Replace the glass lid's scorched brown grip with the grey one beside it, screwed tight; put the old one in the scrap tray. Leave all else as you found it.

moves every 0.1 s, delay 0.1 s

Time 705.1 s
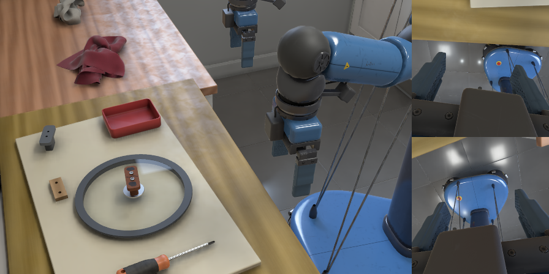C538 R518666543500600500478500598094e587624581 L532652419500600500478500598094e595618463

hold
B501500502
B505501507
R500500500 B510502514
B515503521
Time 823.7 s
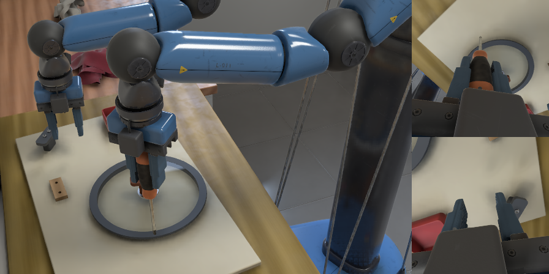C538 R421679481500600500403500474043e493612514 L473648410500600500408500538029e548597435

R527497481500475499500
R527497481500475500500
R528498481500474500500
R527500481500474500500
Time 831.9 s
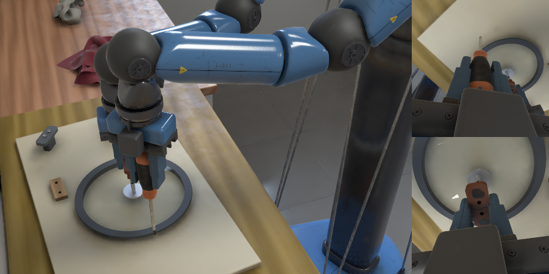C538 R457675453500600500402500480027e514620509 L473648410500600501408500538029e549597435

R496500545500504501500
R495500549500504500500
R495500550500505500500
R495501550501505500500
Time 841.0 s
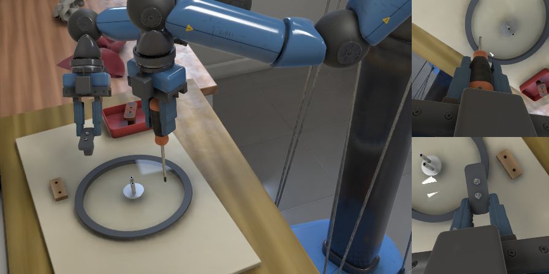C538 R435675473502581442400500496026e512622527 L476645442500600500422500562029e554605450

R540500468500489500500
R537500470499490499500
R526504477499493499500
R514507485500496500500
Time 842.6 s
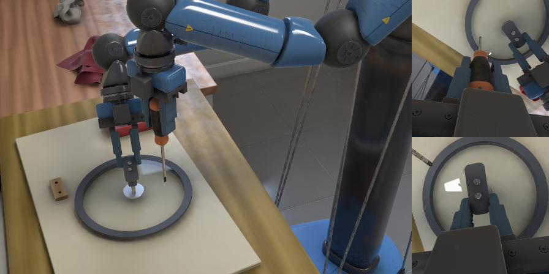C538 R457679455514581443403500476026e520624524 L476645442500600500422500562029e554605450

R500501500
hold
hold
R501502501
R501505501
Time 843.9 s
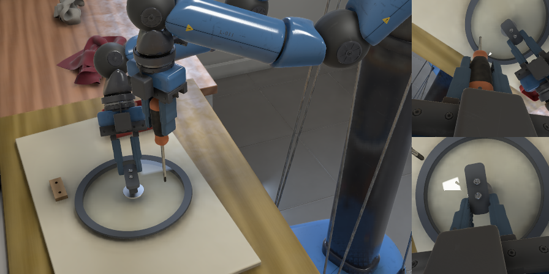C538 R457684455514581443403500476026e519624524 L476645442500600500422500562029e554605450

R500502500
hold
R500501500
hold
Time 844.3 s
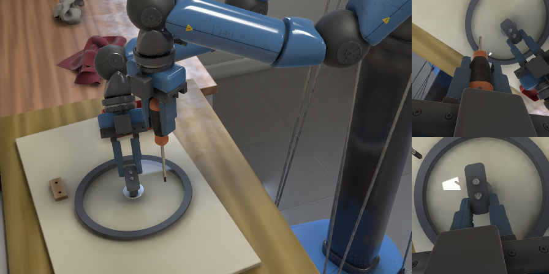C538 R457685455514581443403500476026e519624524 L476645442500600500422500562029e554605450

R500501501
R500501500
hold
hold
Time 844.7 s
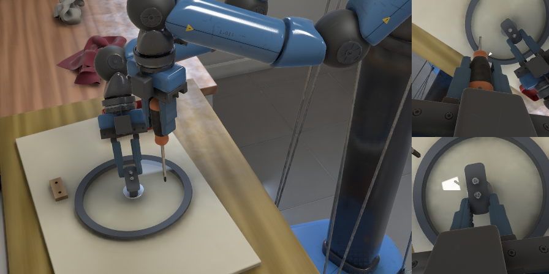C538 R457686455514581443403500476026e519624524 L476645442500600500422500562029e554605450

L497499501500491500500
L494499503500481500500
L491499505500472500500
L488499507500465500500
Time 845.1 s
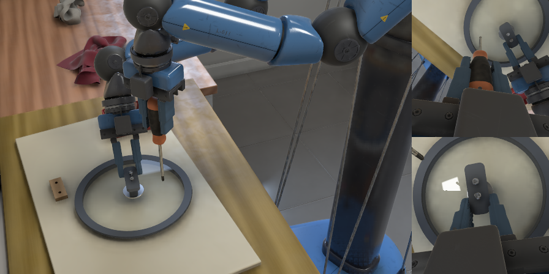C538 R457686455514581443403500476026e519624524 L474645443500600500411500546029e552604450

L487499508501461500500
L487499508500460501500
L488499507500459500500
L488499507500459500500
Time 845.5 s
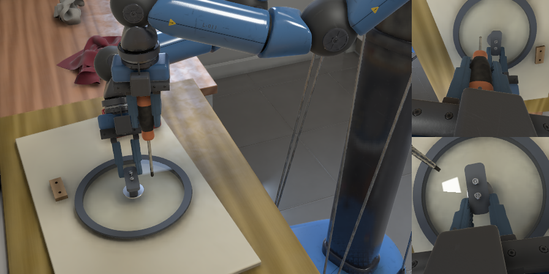C538 R457686455514581443403500476026e519624524 L469645446500600500401500488029e548600451

L488499507500459500500
L487499507500459501500
L487499507500460501500
L488499507500460500500
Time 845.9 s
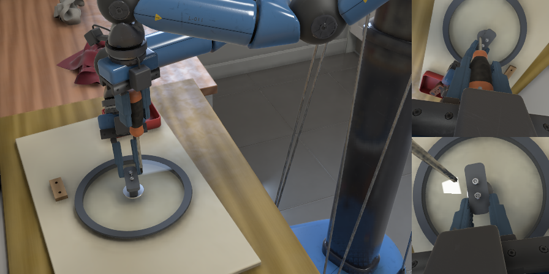C538 R457686455514581443403500476026e519624524 L463645449500600500426500432029e543595452

L489499507500462500500
L490500506500466500500
L493502504500476500500
L496504502500487501500
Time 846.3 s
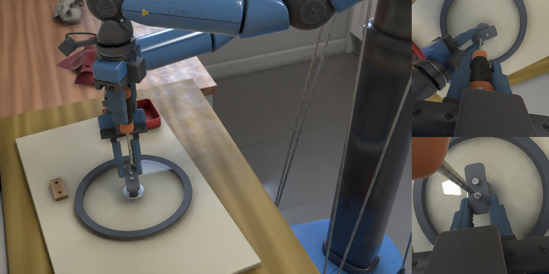C538 R457686455514581443403500476026e519624524 L458645452500600500471500404029e538589453

L499503501500495501500
hold
hold
L500503500500500499500
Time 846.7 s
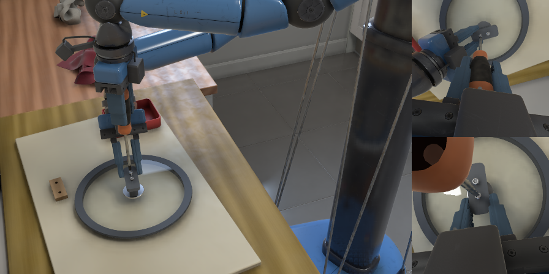C538 R457686455514581443403500476026e519624524 L457647452499600500479500402029e538588454

L499505501500500498500
L499505501
L499504501500504500500
L500503500501521500500
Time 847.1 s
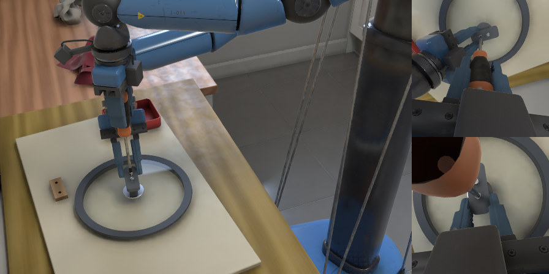C538 R457686455514581443403500476026e519624524 L457648453501600499478500403029e536586454

L500503500501540500500
L500503500500550500500
L500503500500552500500
L500503499500552500500
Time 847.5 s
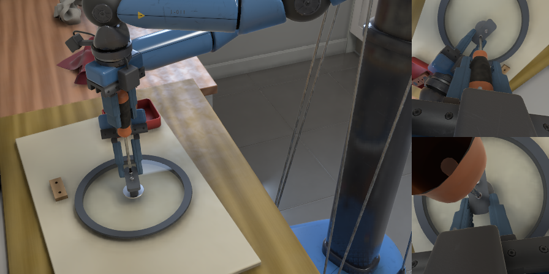C538 R457686455514581443403500476026e519624523 L457648453501600499427500432029e536585454

L500503499500552500500
L500503499500552500500
L500503499500552501500
L500503499500552501500
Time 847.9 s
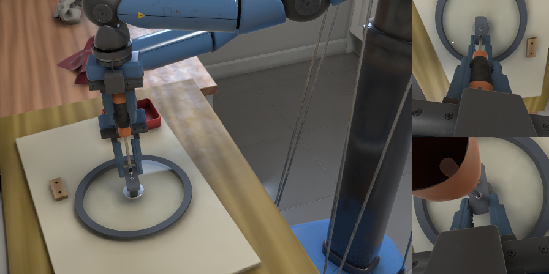C538 R457686455514581443403500476026e519624524 L457648453501600499400501503029e536586454

L499503499500552501500
L499503499500552501500
L499503499500552501500
L499503499500552501500
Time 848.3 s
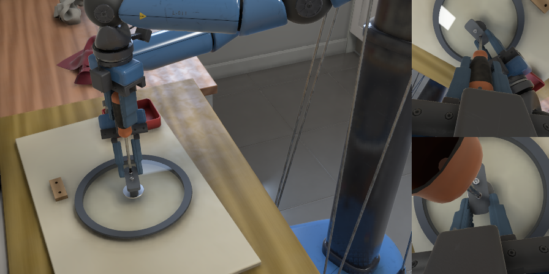C538 R457686455514581443403500476026e519624523 L457648453500600500431500573029e537586454

L498503499500552501500
L498503500500552501500
L499503500500552501500
L499503500500552502500
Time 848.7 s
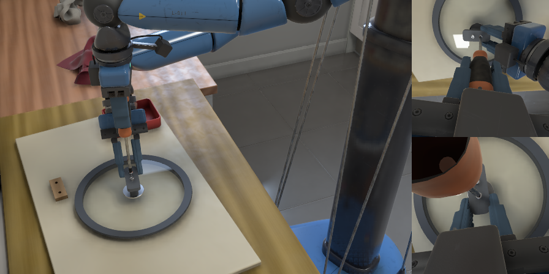C538 R457686455514581443403500476026e519624523 L457648453501600500502500600029e537586454

L499503500501553501500
L498503500501552501500
L498503500501552501500
L499503501501552501500
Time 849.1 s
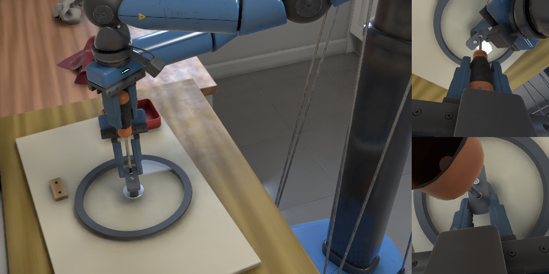C538 R457686455514581443403500476026e519624523 L457648452501600500572499570029e536586454

L499503501501552501500
L499503501501552501500
L499503501501553501500
L500503501502552501500
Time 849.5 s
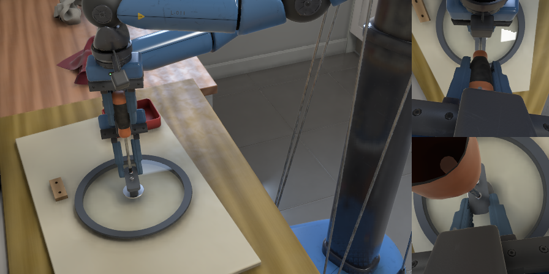C538 R457686455514581443403500476026e519624523 L457648452501600500600499499029e536586454

L500503501502552501500
L500503501501552501500
L500503501501552500500
L500503501501552500500
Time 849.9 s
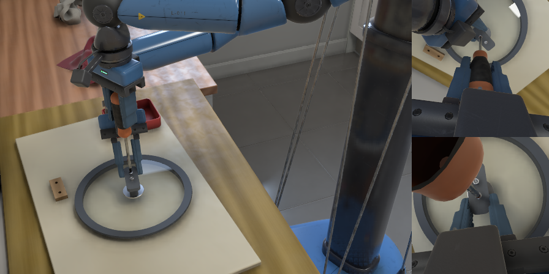C538 R457686455514581443403500476026e519624523 L457648452501600500570499429029e536586454

L500502500501549500500
L500499500501531500500
L500496500501508500500
L500495500501480500500
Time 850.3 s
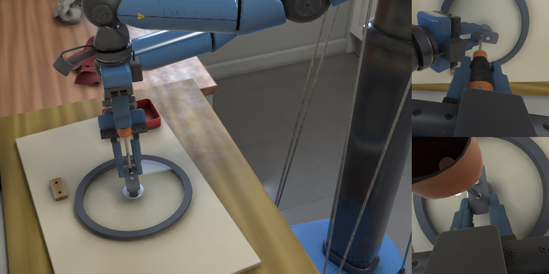C538 R457686455514581443403500476026e519624524 L457648452501600500522500402029e536586454

L500497501500459500500
L500499500500450500500
L500499500500449500500
L500499500500449500500
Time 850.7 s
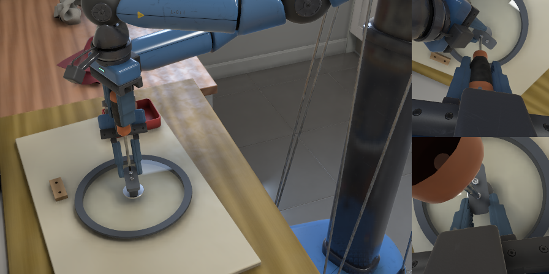C538 R457686455514581443403500476026e519624524 L457647452501600501573500432029e536586454

L500499500500448500500
L500499500500448500500
L500499500499449500500
L500499500499449500500
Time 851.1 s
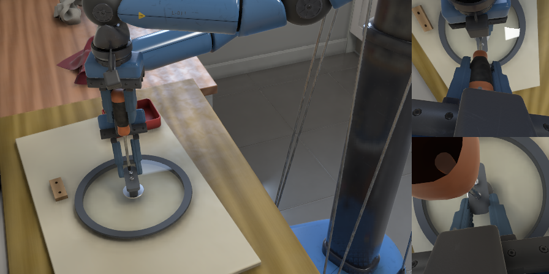C538 R457686455514581443403500476026e519624524 L457647452500600501600500504029e537587453

L500499500500448500500
L500500500501448500500
L500500500500449500500
L500499500500449500500
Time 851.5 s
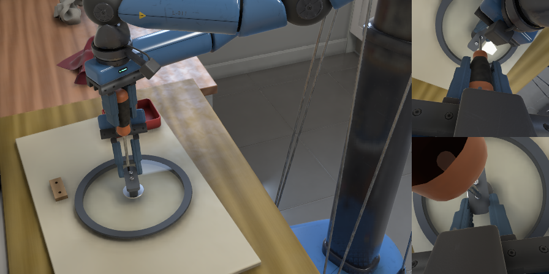C538 R457686455514581443403500476026e519624524 L457647452499600501568500573029e537587454

L500499500500448500500
L501499500500448500500
L500499500500449500500
L500499500500449500500
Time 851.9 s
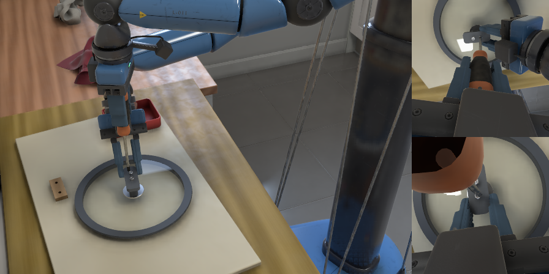C538 R457686455514581443403500476026e519624524 L457647452499600500496500600029e537587454

L500499500500448500500
L500500500500448500500
L500500500500448500500
L500499500500449500500
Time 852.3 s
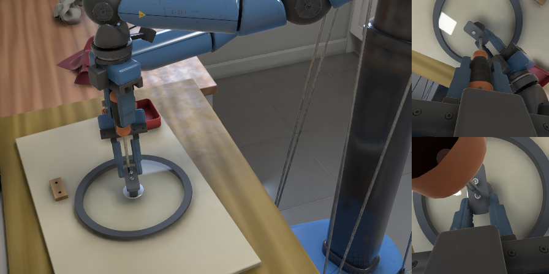C538 R457686455514581443403500476026e519624524 L457647452500600499427500568029e537587454

L501499500500449500500
L501499500500448500500
L500499500500452500500
L500499500500470500500
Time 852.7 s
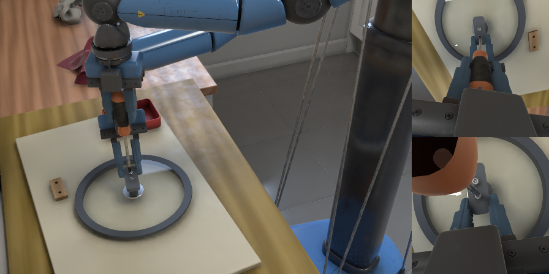C538 R457686455514581443403500476026e519624524 L457647452500600499400500497029e537586454

hold
hold
L500500500500500500500
hold
hold
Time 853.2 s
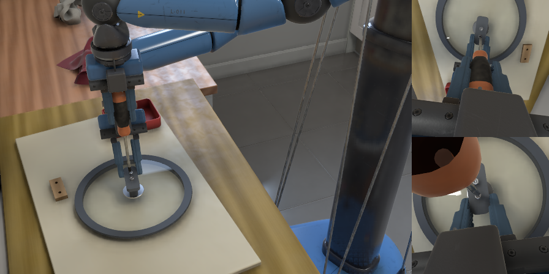C538 R457686455514581443403500476026e519624524 L457647452501600500402501479029e536586454

L501500500
L501502500
L501504500
L501504500500503500500
L500502500499522500500
